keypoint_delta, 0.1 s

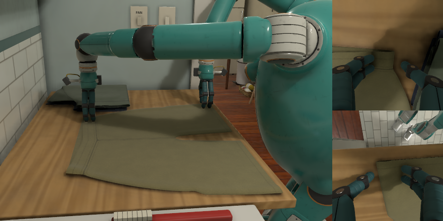R 157 393 1234, 1 100 -7, 13 -7 -99, 53, tips 0 -36 145, 12 35 147, -12 35 147. L -250 393 1071, 1 100 -7, -13 7 99, 53, tips 0 36 146, 12 -35 147, -12 -35 147. Base. Camera 412, 1 33 94, 100 -2 0

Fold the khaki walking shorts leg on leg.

R500504501499500503500499494t500500500i500500500m500500500 L500505500499500504501499495t500500500i500499500m500499500 B500500500
